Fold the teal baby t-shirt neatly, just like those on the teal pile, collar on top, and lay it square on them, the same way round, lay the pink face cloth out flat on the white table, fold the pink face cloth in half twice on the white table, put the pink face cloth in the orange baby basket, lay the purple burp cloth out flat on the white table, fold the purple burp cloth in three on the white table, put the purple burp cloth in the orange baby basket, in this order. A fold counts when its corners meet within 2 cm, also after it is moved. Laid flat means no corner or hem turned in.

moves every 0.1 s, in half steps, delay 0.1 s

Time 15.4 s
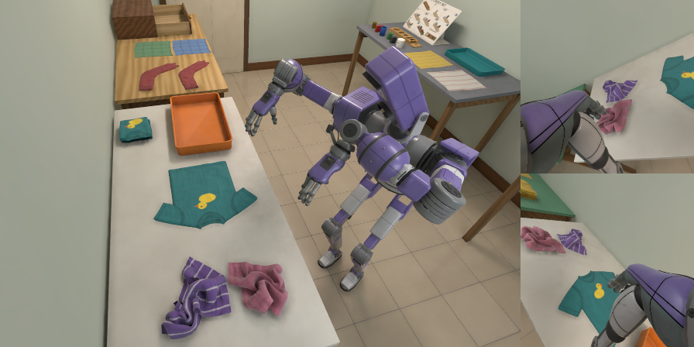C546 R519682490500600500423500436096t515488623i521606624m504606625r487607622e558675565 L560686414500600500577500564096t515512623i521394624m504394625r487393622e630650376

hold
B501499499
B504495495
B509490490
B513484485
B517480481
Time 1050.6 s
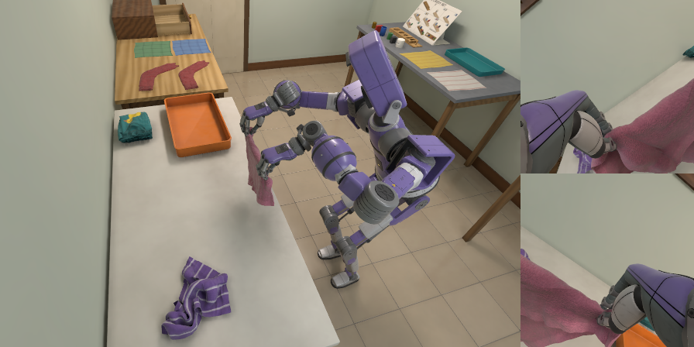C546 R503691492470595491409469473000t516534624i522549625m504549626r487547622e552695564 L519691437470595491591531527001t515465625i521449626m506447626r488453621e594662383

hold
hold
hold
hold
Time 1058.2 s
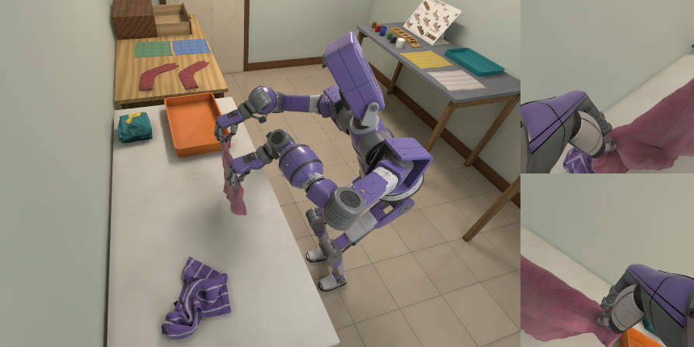C546 R479698486475597492407474473000t516534624i522549625m504549626r487547622e532697558 L494698432475597492593526527001t515465625i521449626m506447626r488453621e572666379

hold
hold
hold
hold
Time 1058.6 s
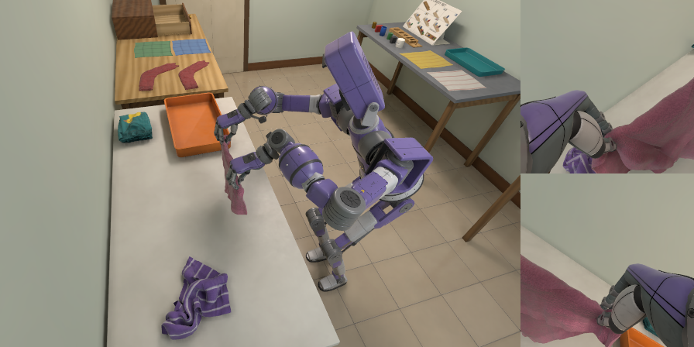C546 R479698486475597492407474473000t516534624i522549625m504549626r487547622e532697558 L494698432475597492593526527001t515465625i521449626m506447626r488453621e572666379

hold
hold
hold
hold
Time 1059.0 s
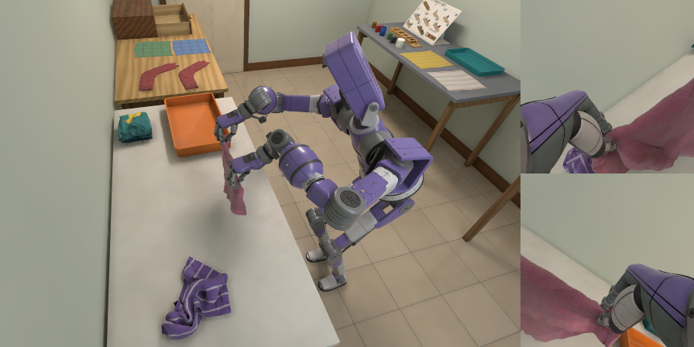C546 R479698486475597492407474473000t516534624i522549625m504549626r487547622e532697558 L494698432475597492593526527001t515465625i521449626m506447626r488453621e572666379

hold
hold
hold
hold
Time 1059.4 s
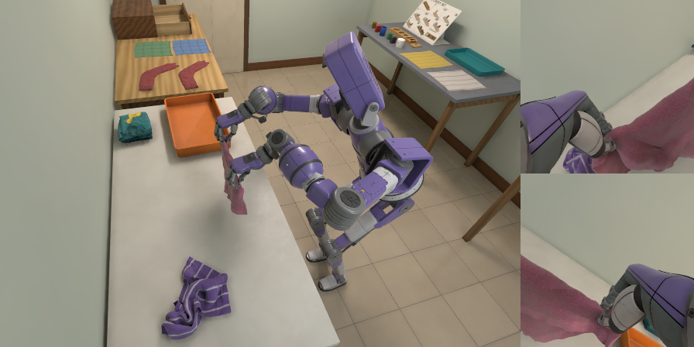C546 R479698486475597492407474473000t516534624i522549625m504549626r487547622e532697558 L494698432475597492593526527001t515465625i521449626m506447626r488453621e572666379

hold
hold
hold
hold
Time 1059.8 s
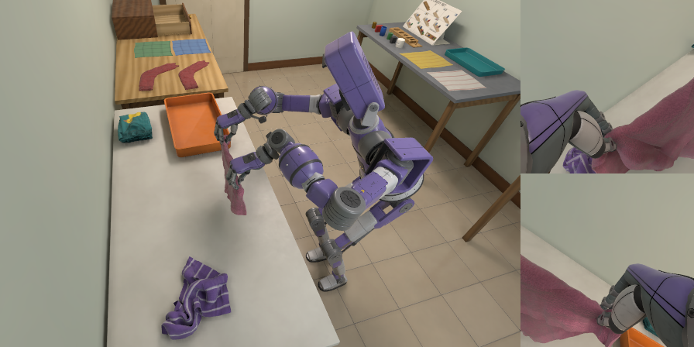C546 R479698486475597492407474473000t516534624i522549625m504549626r487547622e532697558 L494698432475597492593526527001t515465625i521449626m506447626r488453621e572666379

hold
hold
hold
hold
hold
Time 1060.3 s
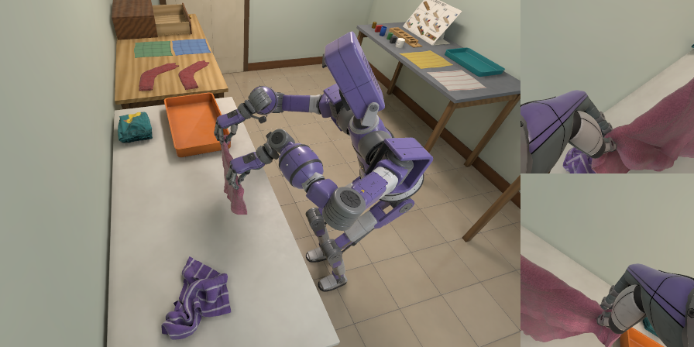C546 R479698486475597492407474473000t516534624i522549625m504549626r487547622e532697558 L494698432475597492593526527001t515465625i521449626m506447626r488453621e572666379

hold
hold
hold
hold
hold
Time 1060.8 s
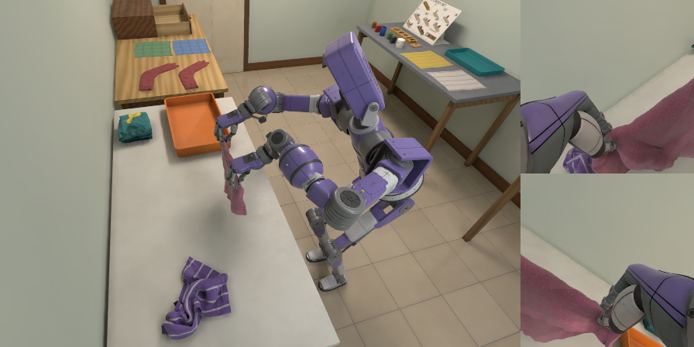C546 R479698486475597492407474473000t516534624i522549625m504549626r487547622e532697558 L494698432475597492593526527001t515465625i521449626m506447626r488453621e572666379

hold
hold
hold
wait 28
R499506497 L499506497
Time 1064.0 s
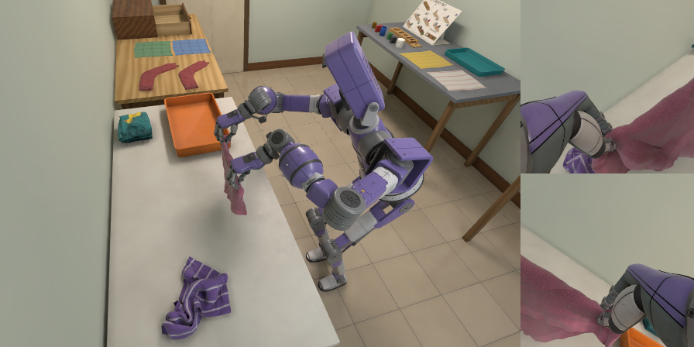C546 R479698486475597492407474473000t516534624i522549625m504549626r487547622e532697558 L494698432475597492593526527001t515465625i521449626m506447626r488453621e572666379

R498514496501500498500 L499514497501500498500
R496524495 L497524493
R493530493502500497500 L494530491502500497500
R489536491 L489534491501500496500
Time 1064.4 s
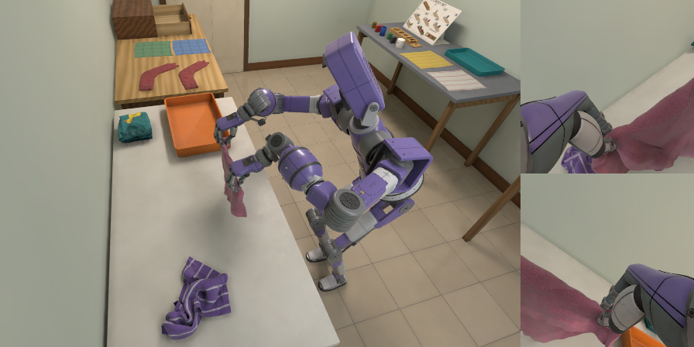C546 R478701485476597493407475473000t516534624i522549625m504549626r487547622e533698557 L494702431476597493593525527001t515465625i521449626m506447626r488453621e572667379

R484536492501500496500 L484534492501500496500
R477532492502500494500 L477532492501500496500
R469528492502500494500 L469528492502500497500
R464524489502500497500 L464526489503500495500
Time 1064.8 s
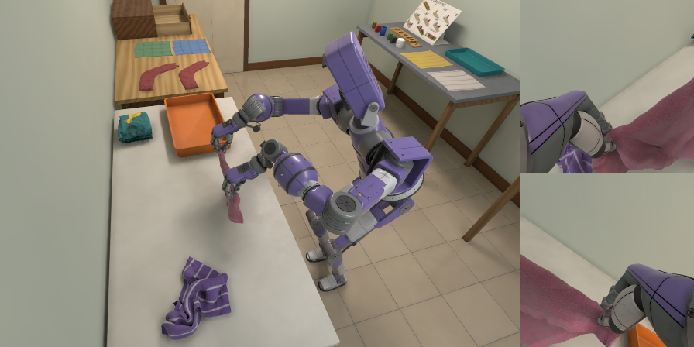C546 R474708483480598494406479473000t516534624i522549625m504549626r487547622e533701556 L490708429480598494594521527001t515465625i521450626m506447626r488453621e571671379

R460524488502500497500 L460522488502500494500e485506516
R460522488501500496500 L460522488501500496500e484504518
R462522489501500496500 L462524489501500496500e487506516
R462522489501500496500 L463526488502500497500
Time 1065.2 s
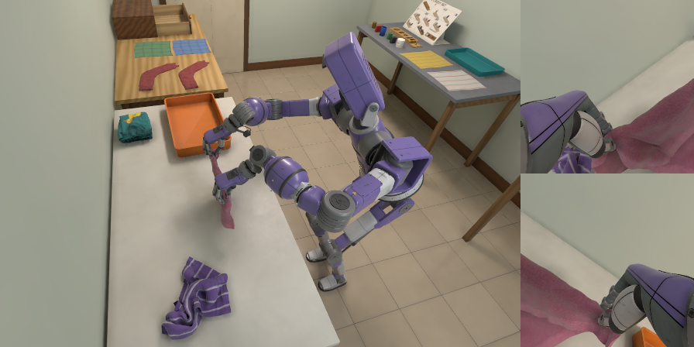C546 R466714481483598495405483472000t516534624i522549625m504549626r487547622e531702551 L482714427484598495595517527001t515465625i521450626m506447626r488453621e568673382

R463524490501500496500 L464524489502500497500
R464528489502500494500 L464526489501500496500
R464526489503500495500 L463524490502500494500
R464526489502500497500 L463526490
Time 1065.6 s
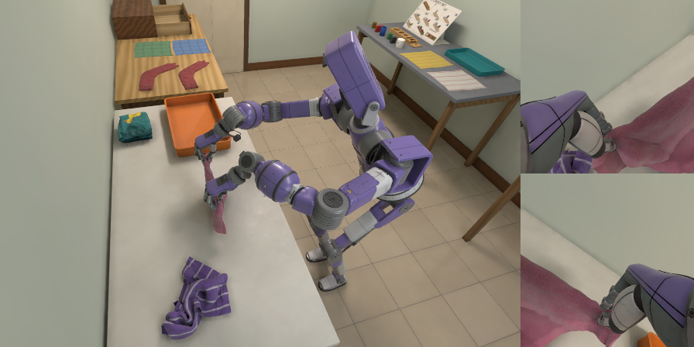C546 R459719479487599496405487472001t516534624i522549625m504549626r487547622e529701545 L475719424487599496595513528001t515465625i521450626m506447626r488453621e565675386

R465526492501500496500 L466526490502500497500
R468526491 L468528491501500496500
R468528491501500498500 L468528491
R468530491501500498500 L468528491501500498500
